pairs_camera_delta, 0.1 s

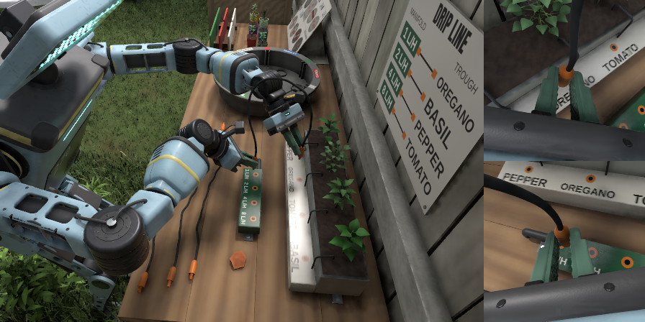R 27 1 923, 68 29 67, 38 64 -67, 14. L 167 -34 929, 47 88 8, -77 45 -46, 14. Base. Camera 771, 2 -71 -71

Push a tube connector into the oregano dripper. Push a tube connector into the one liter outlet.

R: position x=+17 y=+0 z=+17 rotation rx=+2.9 ry=+3.4 rz=-0.5 grip=-14 | L: position x=+15 y=+18 z=-7 rotation rx=-1.8 ry=+0.1 rz=-1.5 grip=-14 | base forward=+0 left=+0 turn_left=+0.0
